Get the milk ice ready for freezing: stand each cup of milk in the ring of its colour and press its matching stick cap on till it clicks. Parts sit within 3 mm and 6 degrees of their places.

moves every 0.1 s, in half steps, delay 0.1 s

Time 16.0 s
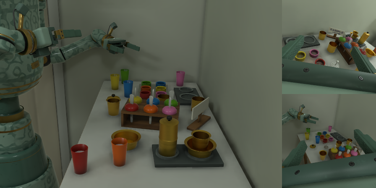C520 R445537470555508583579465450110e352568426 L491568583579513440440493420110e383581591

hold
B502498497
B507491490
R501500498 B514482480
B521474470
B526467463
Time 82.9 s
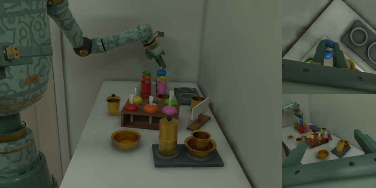C520 R444537413575507566564465431110e343568394 L532593605549583526547500412018e436565583

L501510498499500502500
L501502498500500500520
L501500498
L500496500
hold
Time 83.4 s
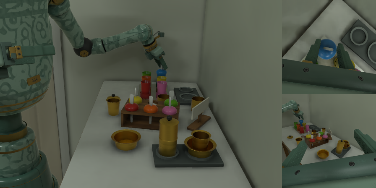C520 R445537414575508566564465431110e343568394 L532594605549583526547500412038e435566583

L500494500
L500482500e506500496
L500462500e510498497
L498436495e515492501
L494422487500502500500e518490503
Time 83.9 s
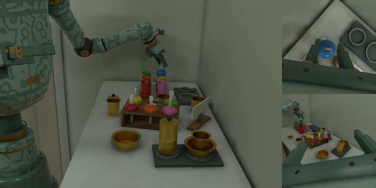C520 R445537414575508566564465431110e343568394 L532590605549583526547500411038e436565582

L484442453500508500500e506504490
L471476420499512502500e488520476
L463498400499514502500e476528467
L461508395499516502500e472528466
L461512395499516504500e473528464
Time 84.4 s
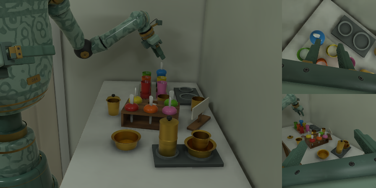C520 R445537414575508566564465431110e343568394 L527578591551583523540500408038e436568579

L460514397499516504500e476526463
L461512395499516504500e475524460
L461512395499516502500e476522461
L461512395499516502500e477520459
L461514395499516504500e480520458
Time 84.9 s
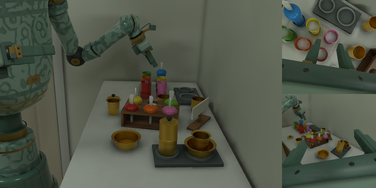C520 R445537414575508566564465431110e343568394 L517581564552584515527501404038e429574569

L461510395499516504500e481518456
L460510397499516502500e481516456
L460510397499516502500e481514456
L460512397499516502500e483512455
L463510400499516504500
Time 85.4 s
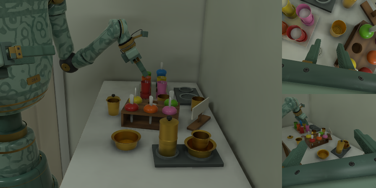C520 R445537414575508566564465431110e343568394 L507584537552585508513501401038e424578558

L465510407497514503500
L472508427497512501500
L481506450500508500500
L490502477500504500500
L497500492
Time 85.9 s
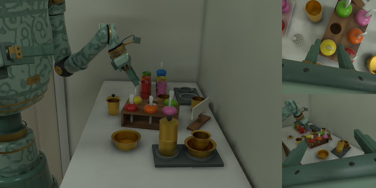C520 R445537413575508566564465431110e343568394 L499586516552586501502500400038e421580549

hold
hold
hold
hold
L506512502
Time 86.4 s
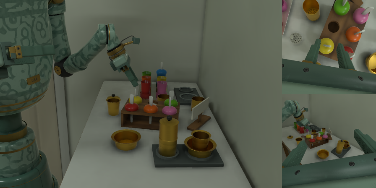C520 R445537414575508566564465431110e343568394 L498586515552586501501500400038e421580549

L509526504
L509540504
L506544502
L502538501
L500528500
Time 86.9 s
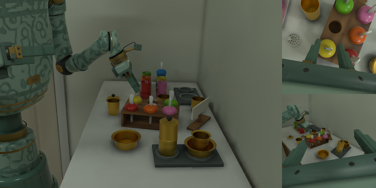C520 R445537414575508566564465431110e343568394 L500594515551586501501500400038e422579555

L498516499
hold
hold
L500498500500500500462
hold
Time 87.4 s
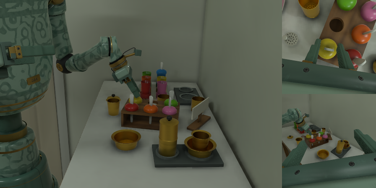C520 R445537414575508566564465431110e343568394 L500598515552586501501500400038e421579558

hold
hold
hold
hold
L499482502
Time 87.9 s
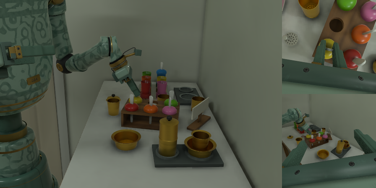C520 R445537414575508566564465431110e343568394 L500598515552586501501500400016e421579558

L501458503e502506467
L502428505
L505406510499498502500
L511394521499496502500
L519396535502494501500
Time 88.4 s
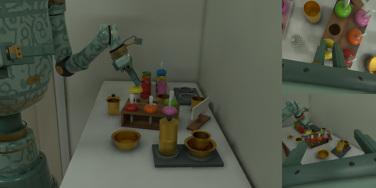C520 R445537414575508566564465431110e343568394 L501584517551586500501499400016e423580547

L527410558503492499500
L534430578502490501500e561466397
L541460595500486500500e561470442
L545488601500486500500e554484499
L546506608503484499500
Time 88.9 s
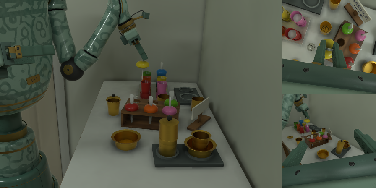C520 R445537413575508566564465431110e343568394 L508564533551586504509499400016e437574521

L546510610503484499500
L546512610501484498500
L548514609501486498500
L548514609501486498500
L546514608501486498500
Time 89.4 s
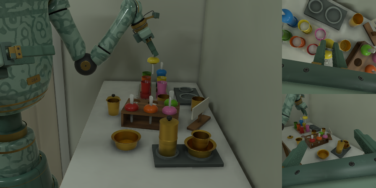C520 R445537413575508566564465431110e343568394 L520567560550586511522500402016e446574540

L543518605501486498500
L540524597501486498500
L528530571501490498500
L516530541501494498500
L506520517
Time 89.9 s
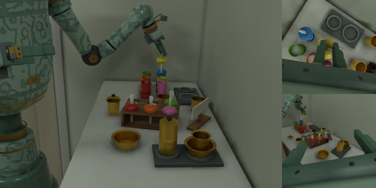C520 R445537414575508566564465431110e343568394 L531573584548586516532499405016e448570562

hold
L499500502
hold
L499502502
L499518502
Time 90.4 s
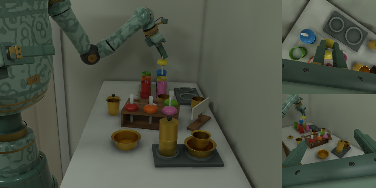C520 R445537414575508566564465431110e343568394 L531576586549586517534500406017e446570564

L501538503
L499556502
L499564502e470510506
L498558499
L498544499
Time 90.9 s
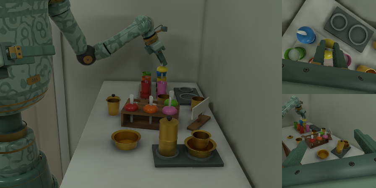C520 R445537414575508566564465431110e343568394 L532586587548586517534500406018e441571566

L498530499
L499520502
L500512500499500502500
hold
hold
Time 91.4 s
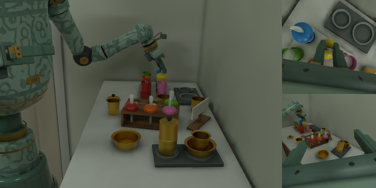C520 R445537413575508566564465431110e343568394 L531593586549586517534500406018e438572567

hold
hold
hold
L502514501
L502520501499500502500
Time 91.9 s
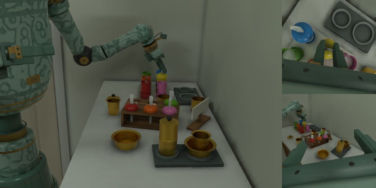C520 R445537413575508566564465431110e343568394 L531593586548586517534500406018e438572567

L502526501499500504500
L504532501
L504536501498500506500
L504538501
hold
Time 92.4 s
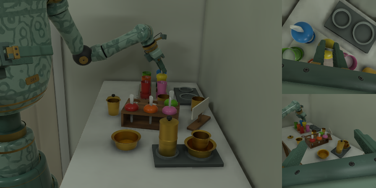C520 R444537413575507566564465431110e343568394 L531594586549586517534500406018e438572568

hold
L504530501
L504520501499500504500
L502510501499500502500
L502502501500500500520e501502492
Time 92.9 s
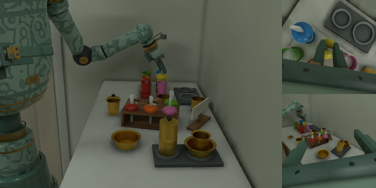C520 R444537413575507566564465431110e343568394 L531594586548586517534500406018e438572568

L500500500e503502493
hold
L498496499
L500494500
L500482500
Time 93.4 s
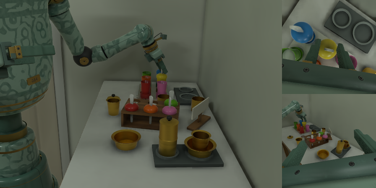C520 R445537413575508566564465431110e343568394 L531594586548586517534500406038e438573567

L500464500
L501436496
L501418487
L503422458500502500500e542494463
L502442428500504500500e537500443
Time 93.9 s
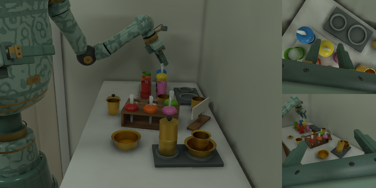C520 R445537414575508566564465431110e343568394 L531582585549586517534500406038e443571566

L503472405501506498500e519506439
L504496396501506498500
L503508392501506498500
L502512394501506498500
L502512394501506498500
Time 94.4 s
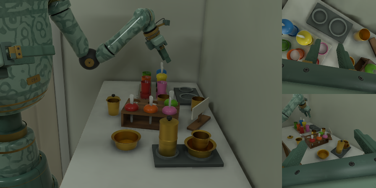C520 R445537414575508566564465431110e343568394 L532575562550585516529500404038e447573552

L503512392499506497500
L502512394499506497500
L501514393501506498500
L502512394501506498500e500500451
L502512394501508498500
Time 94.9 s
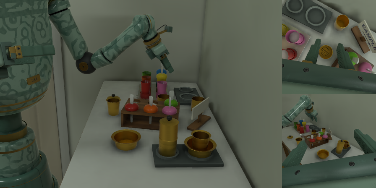C520 R445537414575508566564465431110e343568394 L533579534553584514525500403038e446574541

L501516397
L501520408499506497500
L501526441
L499532474
L500522496
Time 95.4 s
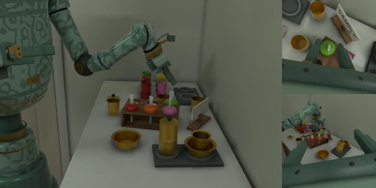C520 R445537413575508566564465431110e343568394 L533583510555583511520500402038e447573532

hold
L500500500
hold
L500502500
L504512501500502500500
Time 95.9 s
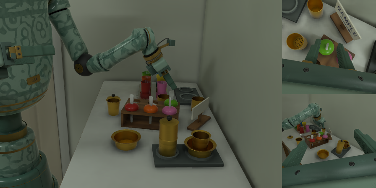C520 R445537413575508566564465431110e343568394 L533586509555583511520500402038e446573533

L507526503500504500500
L507538503500506500500
L506542502
L502538501
L500530500
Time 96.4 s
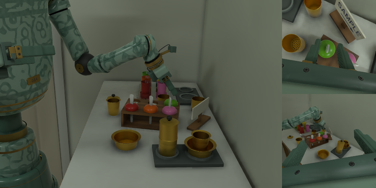C520 R445537414575508566564465431110e343568394 L535593510555583509517500401038e446574537

hold
L499504502
hold
L500500500500500500462
L500498500
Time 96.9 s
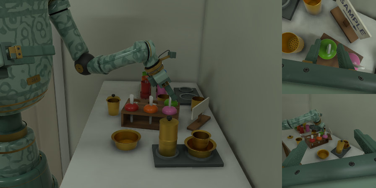C520 R445537414575508566564465431110e343568394 L535598510555583509517500401038e445574539

hold
hold
hold
hold
L500480500
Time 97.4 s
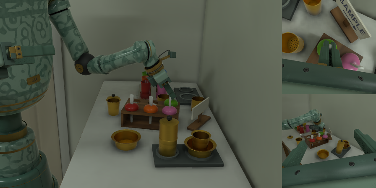C520 R445537414575508566564465431110e343568394 L535598510555583509517500401003e445574539

L499456502
L500428506
L497408514500498500500
L494396528500496500500e518486449
L490398541502494501500
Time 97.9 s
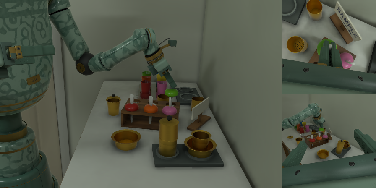C520 R445537414575508566564465431110e343568394 L535584511555583509517500401003e448573535

L486410563502492501500
L482426581500490500500
L477450598500488500500
L475474608502488501500
L475492615501486503500
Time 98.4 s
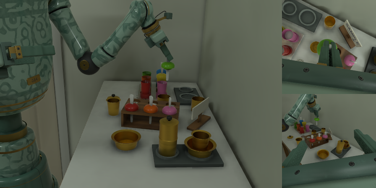C520 R445537413575508566564465431110e343568394 L531563528555583513524499403003e451570526

L474502617501486503500
L473506614502486501500
L473506614500486500500
L473506614500486500500
L475506615500486500500
